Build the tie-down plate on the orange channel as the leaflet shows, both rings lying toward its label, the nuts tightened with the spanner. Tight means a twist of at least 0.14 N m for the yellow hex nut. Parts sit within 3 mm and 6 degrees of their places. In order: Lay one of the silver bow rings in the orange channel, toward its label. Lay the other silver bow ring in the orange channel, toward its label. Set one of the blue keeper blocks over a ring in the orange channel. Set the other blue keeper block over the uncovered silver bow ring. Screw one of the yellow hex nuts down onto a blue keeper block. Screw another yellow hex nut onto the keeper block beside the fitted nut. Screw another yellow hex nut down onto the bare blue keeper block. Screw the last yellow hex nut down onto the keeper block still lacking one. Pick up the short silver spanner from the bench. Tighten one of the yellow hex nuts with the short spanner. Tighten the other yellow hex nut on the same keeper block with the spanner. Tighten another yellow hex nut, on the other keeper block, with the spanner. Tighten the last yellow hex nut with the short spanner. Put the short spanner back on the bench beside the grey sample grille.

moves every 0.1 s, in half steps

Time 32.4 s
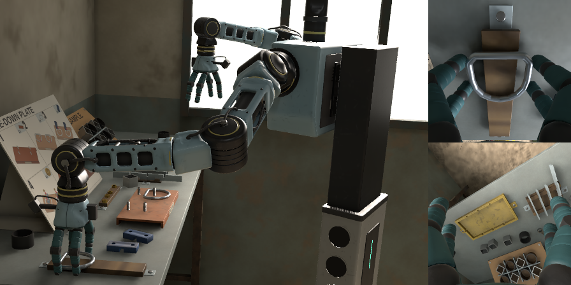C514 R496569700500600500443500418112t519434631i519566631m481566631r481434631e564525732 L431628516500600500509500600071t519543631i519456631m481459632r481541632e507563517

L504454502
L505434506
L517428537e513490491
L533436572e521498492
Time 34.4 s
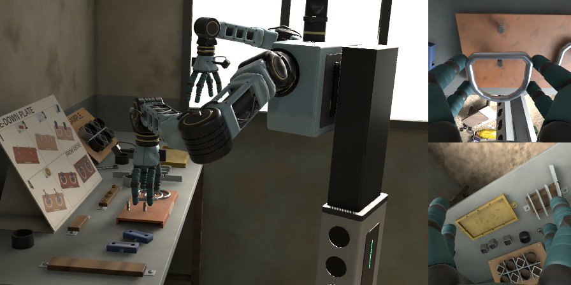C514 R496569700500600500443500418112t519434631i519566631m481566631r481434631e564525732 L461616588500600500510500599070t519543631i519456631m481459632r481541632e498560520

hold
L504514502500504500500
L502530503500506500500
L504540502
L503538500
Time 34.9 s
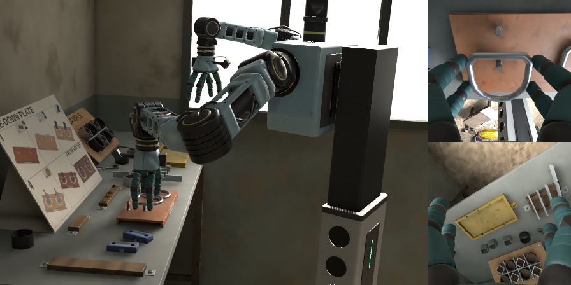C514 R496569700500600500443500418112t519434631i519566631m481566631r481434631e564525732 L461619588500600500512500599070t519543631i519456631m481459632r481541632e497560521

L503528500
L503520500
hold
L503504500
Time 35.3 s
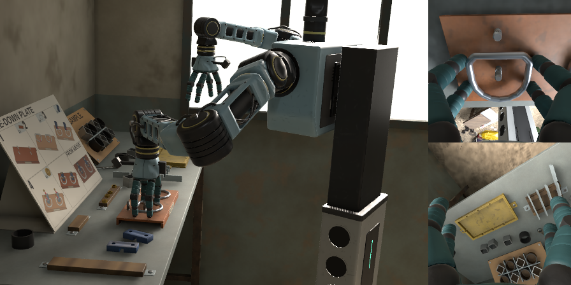C514 R496569700500600500443500418112t519434631i519566631m481566631r481434631e564525732 L461625588500600500513500599070t519543631i519456631m481459632r481541632e497562521

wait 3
Lt500495500i500508500m500506500r500494500
L503498500t500499500i500500499m500500501r500499500
Lt500502500i500498500m500498500r500502500
Lt500504500i500496500m500496500r500504500
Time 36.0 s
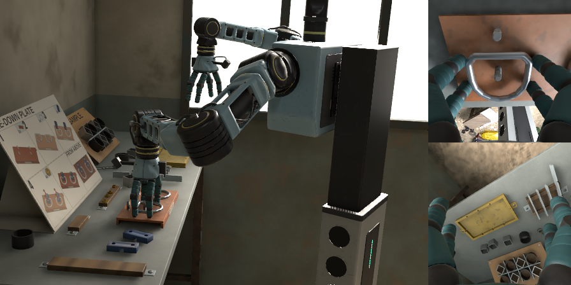C514 R496569700500600500443500418112t519434631i519566631m481566631r481434631e564525732 L461625588500600500513500599073t519543631i519454631m481457632r481542632e497562521

Lt500507500i500495501m500494500r500507500
Li500495500m500493499r500507499
Lt500503500i500499500m500495499r500505499
Lm500498499
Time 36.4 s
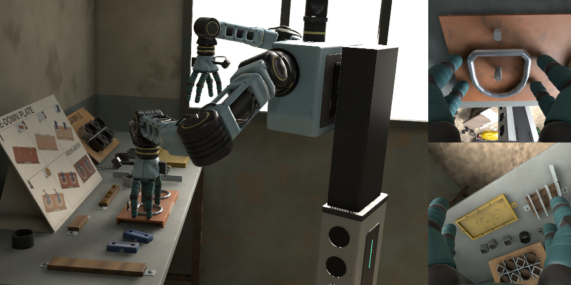C514 R496569700500600500443500418112t519434631i519566631m481566631r481434631e564525732 L461625588500600500513500599084t519550631i519449631m481451631r481549631e497562521

hold
hold
L502472499t500488500i500511500m500512500r500488500
L497448492
L477438462500502500500t500488500i500511500m500512500r500488500
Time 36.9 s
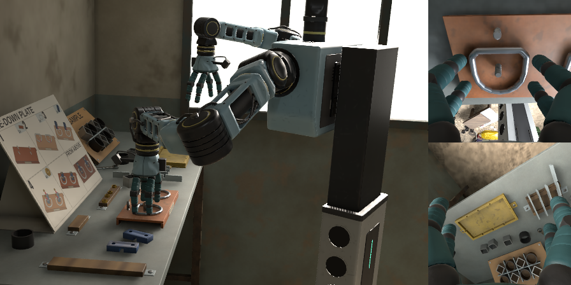C514 R496569700500600500443500418112t519434631i519566631m481566631r481434631e564525732 L461621588500600500513500599068t519542631i519457632m481458631r481543631e498561521

L456446426t500488500i500511500m500512500r500488500
L433466388t500489500i500511500m500511500r500489500
L418482362t500498500i500503500m500503500r500496500
L410494350t500494499i500510498m500510498r500490498e529502489
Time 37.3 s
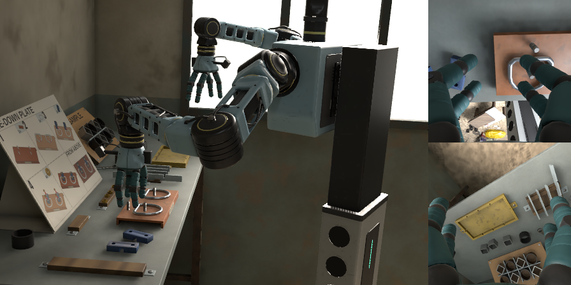C514 R496569700500600500443500418112t519434631i519566631m481566631r481434631e564525732 L451614573500600501514499599046t519530631i519468632m481469631r481531631e505562518

L410500350496502501500t500498500i500503500m500502500r500498500e511492492
L419506366t500493499i500509499m500508499r500492499e496486495
L432514386497502502500t500500501i500500501m500499500r500501500e489488498
L456526426t500501500m500499500r500501500
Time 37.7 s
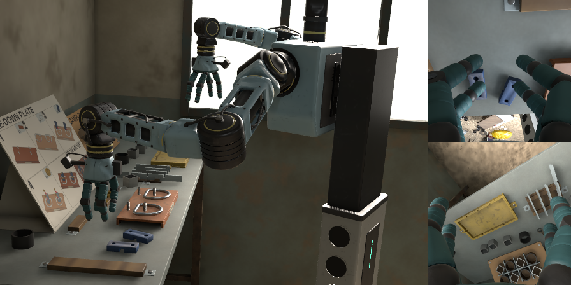C514 R496569700500600500443500418112t519434631i519566631m481566631r481434631e564525732 L438615553501600501515499599037t519526631i519473631m481474630r481526630e506561517

L478534459m500498501r500502501
L494530485t500501500i500499500
hold
hold
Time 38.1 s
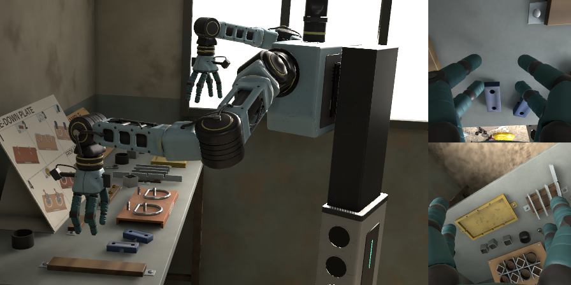C514 R496569700500600500443500418112t519434631i519566631m481566631r481434631e564525732 L434620546500600501515499599040t519528631i519472632m481472631r481528631e505561517

hold
hold
L530498493500498500500
L555498484500496500500
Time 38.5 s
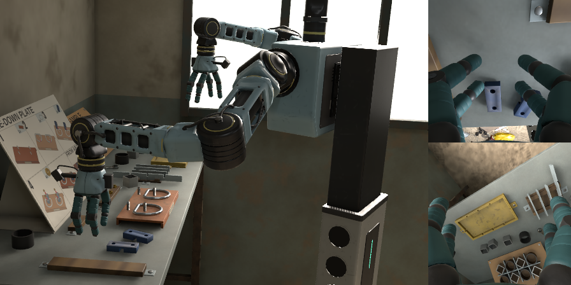C514 R496569700500600500443500418112t519434631i519566631m481566631r481434631e564525732 L436621545500600500514500599040t519528631i519472631m481472631r481528631e506562517

L582498477500494500500
L592498473500494500500
L585498475499494498500e582514490
L567498480e564504493
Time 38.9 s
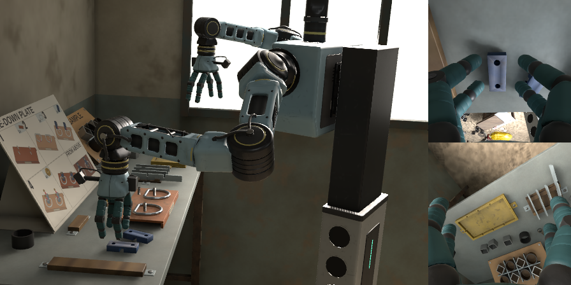C514 R496569700500600500443500418112t519434631i519566631m481566631r481434631e564525732 L449620541499600500511500599040t519528631i519472631m481472631r481528631e520566515

L542498489499496498500
hold
L509500498
hold
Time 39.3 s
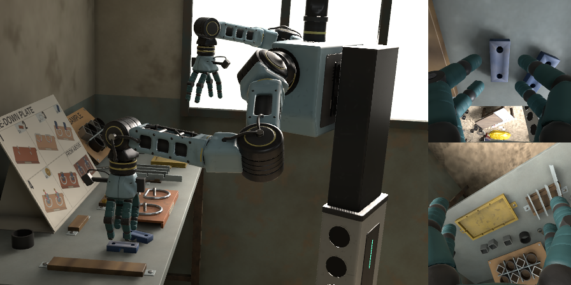C514 R496569700500600500443500418112t519434631i519566631m481566631r481434631e564525732 L453621540500600500510500600040t519528631i519472631m481472631r481528631e525566515

hold
hold
L503512500
L503526500
L503534500
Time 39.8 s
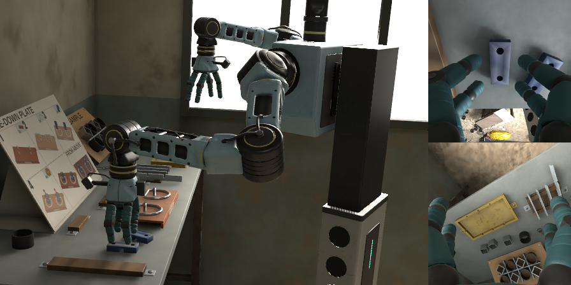C514 R496569700500600500443500418112t519434631i519566631m481566631r481434631e564525732 L453623540500600500510500600040t519528631i519472631m481472631r481528631e525567515

L503534500
L503532500
L503526500
L503516500
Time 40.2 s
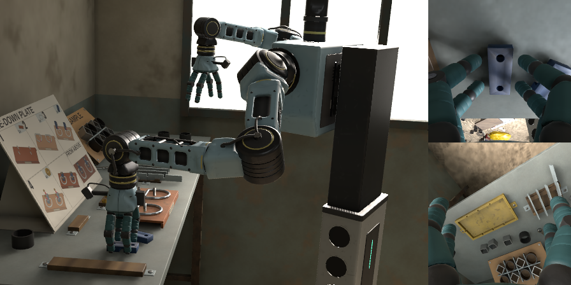C514 R496569700500600500443500418112t519434631i519566631m481566631r481434631e564525732 L453629540500600500510500600040t519528631i519472631m481472631r481528631e525568515

hold
L503502500
hold
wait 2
Lt500495500i500506500m500505500r500495500
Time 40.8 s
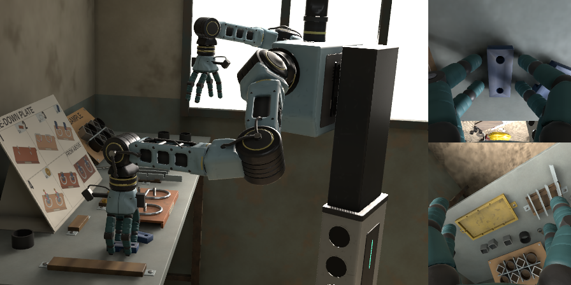C514 R496569700500600500443500418112t519434631i519566631m481566631r481434631e564525732 L453629540500600500510500600040t519528631i519472631m481472631r481528631e525568516

hold
Lt500495500m500505500r500495500
Lt500495500i500506500m500506500r500494500
Lt500495500i500506500m500505500r500495500
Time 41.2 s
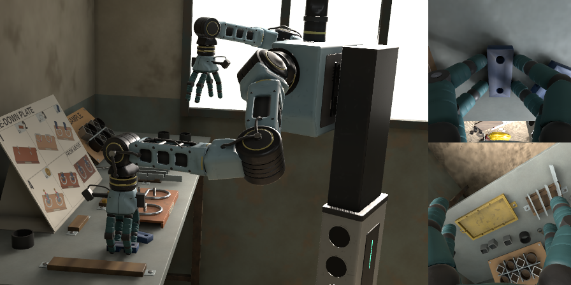C514 R496569700500600500443500418112t519434631i519566631m481566631r481434631e564525732 L453629540500600500510500600028t519522631i519478631m481478631r481522631e525568516

Lt500495500i500506500m500506500r500494500
Lt500499499i500502499m500502499r500498499
Lt500493498i500511496m500511496r500489496
Lt500487495i500520491m500520492r500480492
Lt500484494i500525489m500525489r500475489
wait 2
L503488500
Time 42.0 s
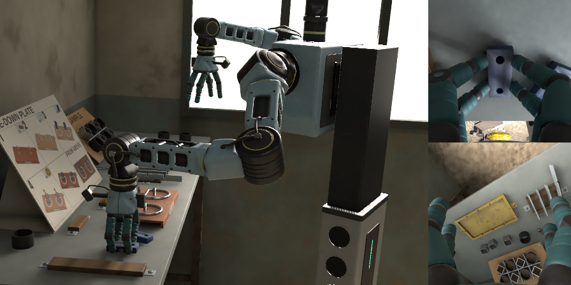C514 R496569700500600500443500418112t519434631i519566631m481566631r481434631e564525732 L453629540500600500510500600022t519519630i519481631m481481631r481519631e525568516

L503476500
L503454500
L504432502
L503416508e491484492
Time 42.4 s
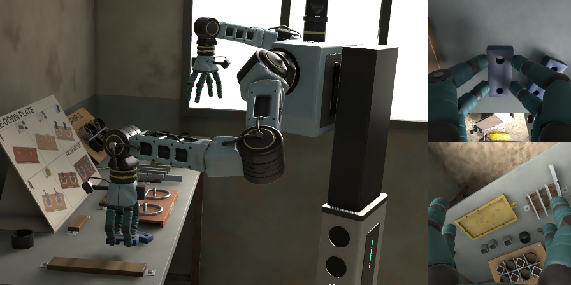C514 R496569700500600500443500418112t519434631i519566631m481566631r481434631e564525732 L453623540500600500510500600022t519519630i519481631m481481631r481519631e526567515

L505410524
L507430567
L507454611
L510476646e423486507
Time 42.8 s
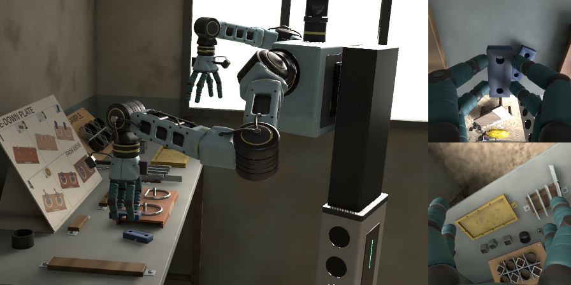C514 R496569700500600500443500418112t519434631i519566631m481566631r481434631e564525732 L454612548500600500510500600022t519519630i519481631m481481631r481519631e522566515

L511488663500502500500e402476512
L514494668e384458518
L515496665
L514496634
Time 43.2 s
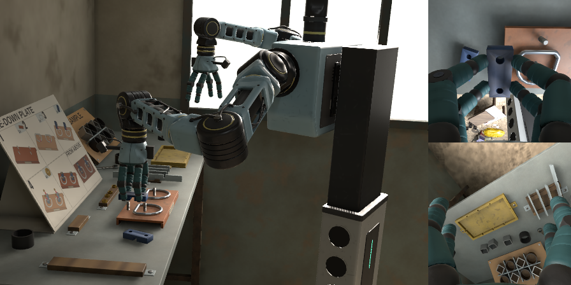C514 R496569700500600500443500418112t519434631i519566631m481566631r481434631e564525732 L455611576500600499511501599022t519519630i519481631m481481631r481519631e503560517

L512496601
L510498575e424426528
L508498561e444464531
L505498558e464526536
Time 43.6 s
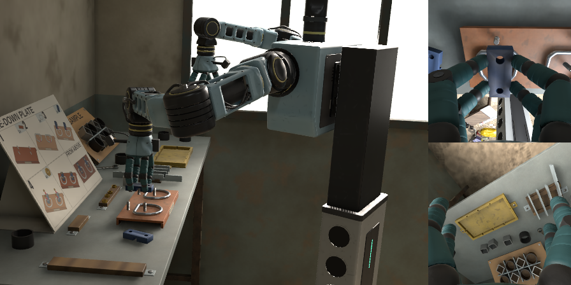C514 R496569700500600500443500418112t519434631i519566631m481566631r481434631e564525732 L456611590500600499511501599022t519519630i519481631m481481631r481519631e488548522

L506498582e468596565
L509498617e463632602
L511500636e457626628
L511506633
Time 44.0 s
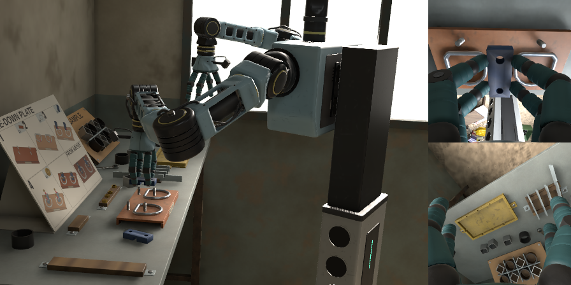C514 R496569699500600500443500418112t519434631i519566631m481566631r481434631e564525732 L457611607501600500510500599022t519519630i519481631m481481631r481519631e483565536

L511516599
L509530556501502502500
L507528520
L504520502
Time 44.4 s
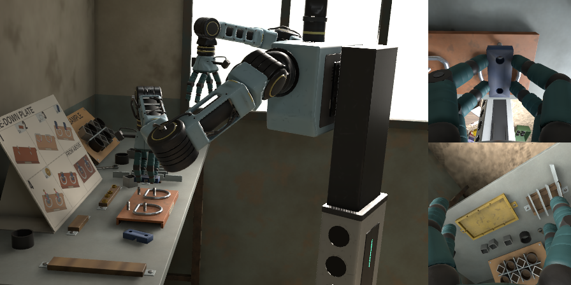C514 R496569700500600500443500418112t519434631i519566631m481566631r481434631e564525732 L458615620500600499511501599022t519519630i519481631m481481631r481519631e480574548

hold
hold
hold
hold
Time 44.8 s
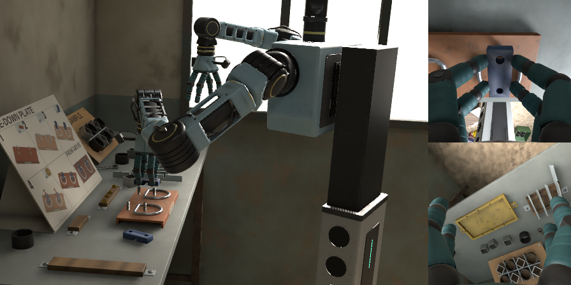C514 R496569700500600500443500418112t519434631i519566631m481566631r481434631e564525732 L458616620500600500511500599022t519519630i519481631m481481631r481519631e481574548

L502504499
L500512500
L500516500
L500514500
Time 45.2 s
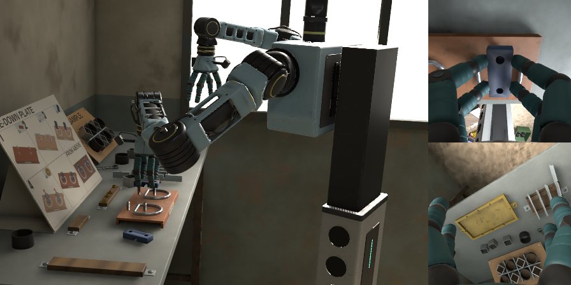C514 R496569700500600500443500418112t519434631i519566631m481566631r481434631e564525732 L458618620500600500511500599022t519519630i519481631m481481631r481519631e481574548

L502508499
hold
hold
hold
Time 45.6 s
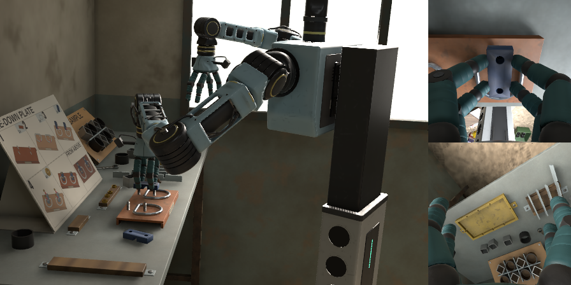C514 R496569700500600500443500418112t519434631i519566631m481566631r481434631e564525732 L458619620500600500511500599022t519519630i519481631m481481631r481519631e481575547

hold
L502512499
L502522499
L503528500
L503524500
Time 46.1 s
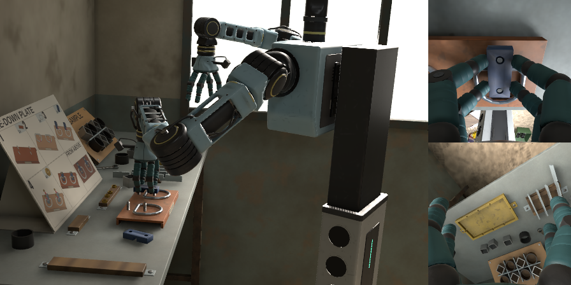C514 R496569700500600500443500418112t519434631i519566631m481566631r481434631e564525732 L458622620500600500511500599022t519519630i519481631m481481631r481519631e482575547

hold
hold
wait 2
L502500499t500493498i500513496m500513496r500488496
Lt501500500i500501500m500500501r500501500
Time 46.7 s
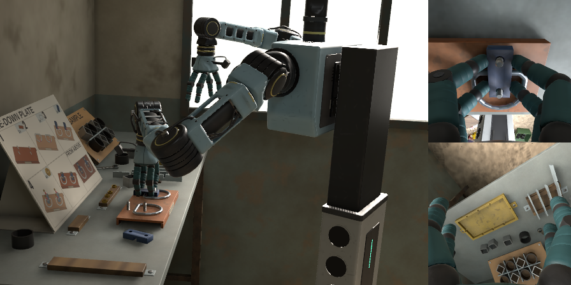C514 R496569700500600500443500418112t519434631i519566631m481566631r481434631e564525732 L458624620500600500511500599022t519519630i519481631m481481631r481519631e482576547

Lt500502500i500498500m500498500r500502500
Lt500504500i500496500m500496500r500504500
hold
hold
Li500498500m500498500
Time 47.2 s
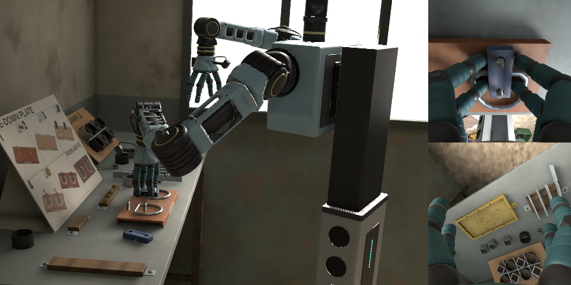C514 R496569700500600500443500418112t519434631i519566631m481566631r481434631e564525732 L457625620500600500511500599031t519524631i519476631m481477631r481523631e482576547

Lr500502500
hold
L503498500m500498500
Lr500502500
hold
Lm500498500
Lm500497500r500503501
L502494499t500503500i500497500m500494500r500506501
L502472499m500493500r500508501
L503450490t500503500i500497500m500493500r500508501
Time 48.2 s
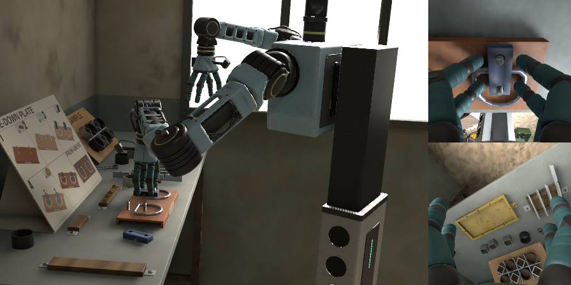C514 R496569700500600500443500418112t519434631i519566631m481566631r481434631e564525732 L458622620500600500511500599037t519526631i519473631m481472631r481528631e482575547

L504442455500506500500m500496500r500504500
L505448412500512500500t500501500m500501500r500499500
L506466376500520500500e521390383
L507482354499522498500e525328372
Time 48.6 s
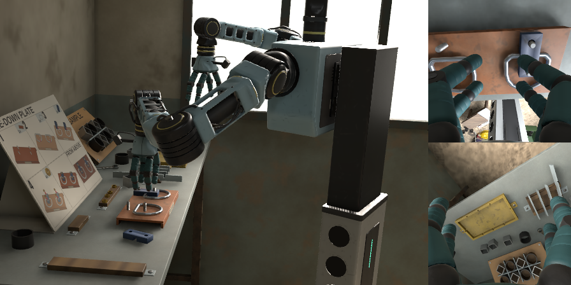C514 R496569700500600500443500418112t519434631i519566631m481566631r481434631e564525732 L458615605499600501518500598039t519528631i519472631m481471631r481529631e483566536

L508494358499524498500e517256398
L510496371499524498500e512226452
L508494382499522498500
L507494374499522498500
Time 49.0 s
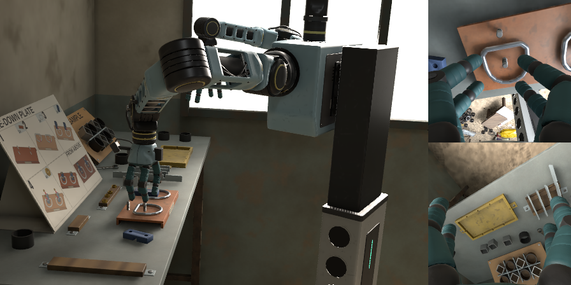C514 R496569700500600500443500418112t519434631i519566631m481566631r481434631e564525732 L459615584500600500531500595039t519528631i519472631m481472631r481528631e486526523

L506494352500522500500
L505500345501522502500
L505506355501520502500
L505520395500514500500
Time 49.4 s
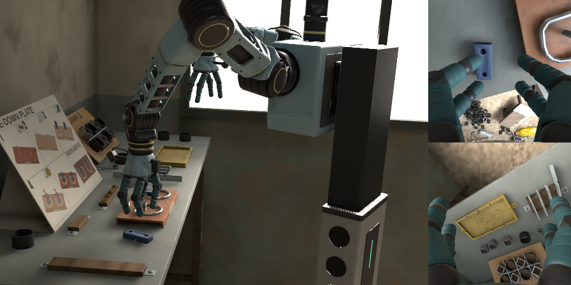C514 R496569700500600500443500418112t519434631i519566631m481566631r481434631e564525732 L460615560500600501543499590039t519528631i519472631m481472631r481528631e496503525

L503534440
L504534475497504500500
L502522493
hold
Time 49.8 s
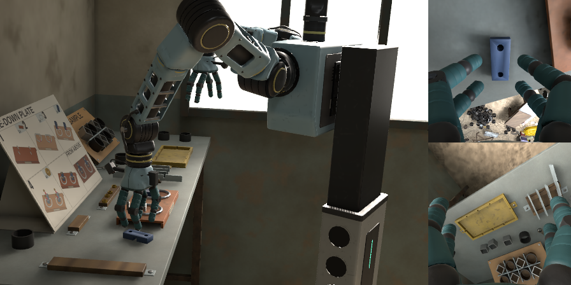C514 R496569700500600500443500418112t519434631i519566631m481566631r481434631e564525732 L460621555500600500545500589039t519528631i519472631m481472631r481528631e496504525

hold
hold
hold
L501514502
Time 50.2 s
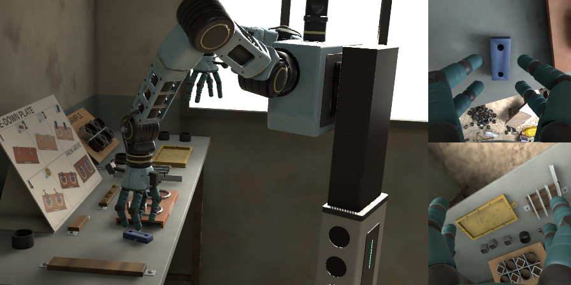C514 R496569700500600500443500418112t519434631i519566631m481566631r481434631e564525732 L460620555500600500545500589039t519528631i519472631m481472631r481528631e495504525

L501526504500498500500
L501536504
L502536503
L503532500
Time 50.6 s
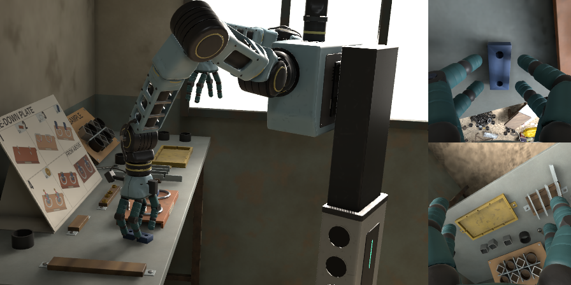C514 R496569700500600500443500418112t519434631i519566631m481566631r481434631e564525732 L460626556500600500545500590039t519528631i519472631m481472631r481528631e493509524

L503526500
L503516500
hold
hold
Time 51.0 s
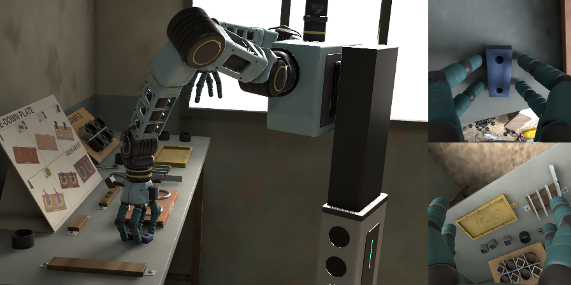C514 R496569700500600500443500418112t519434631i519566631m481566631r481434631e564525732 L460629556500600500545500590039t519528631i519472631m481472631r481528631e491512524

hold
Lt500496501i500505500m500504501r500494500
hold
Lt500495500i500505500m500505500
Lt500494500i500506500m500506500r500494500
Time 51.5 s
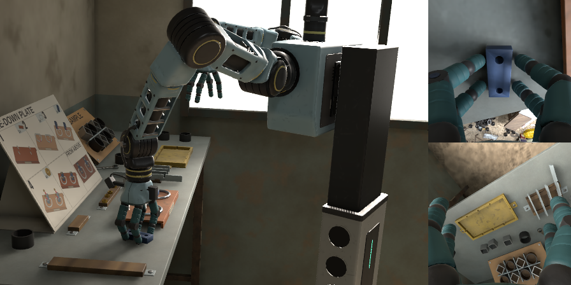C514 R496569700500600500443500418112t519434631i519566631m481566631r481434631e564525732 L460629556500600500545500590031t519524632i519476631m481475632r481523631e491512524

Lt500494500i500505500m500506500r500494500
Lt500494500i500506500m500506500r500494500
Lt500499499i500502499m500501499r500499499
Lt500493497i500511496m500510496r500490496
Lt500487495i500520492m500520492r500481492
